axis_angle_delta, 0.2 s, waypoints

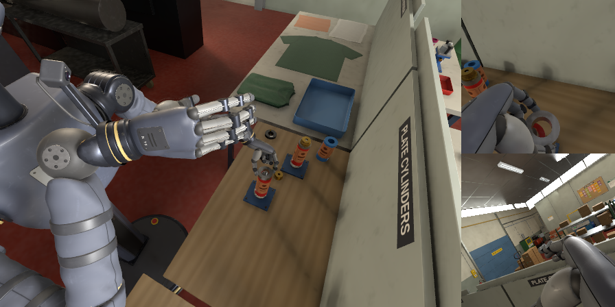R 455 115 698, 32 93 -18, 89 -23 38, 96, tips 15 -12 123, 21 106 124, 4 106 125, -13 107 122, -28 104 102. L 548 332 238, 27 -47 -84, -87 -50 0, 33, tips 15 -13 125, 15 -78 125, 6 -45 63, -10 -42 56, -22 -41 51. Base. Camera 569 -141 918, -20 58 -79, 94 35 2

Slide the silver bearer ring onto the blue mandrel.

right position: 0.0 0.0 0.0
left position: -0.1 2.4 -2.1; rotation: 0.07 0.02 1.00 5.1; gripper: 1.8; thumb: 0.1 -1.3 -0.1; index: 0.1 1.2 -0.1; middle: 0.0 0.0 0.0; ring: -0.1 0.0 0.1; little: 0.0 0.0 0.0
base: 0.0 0.0 0.0
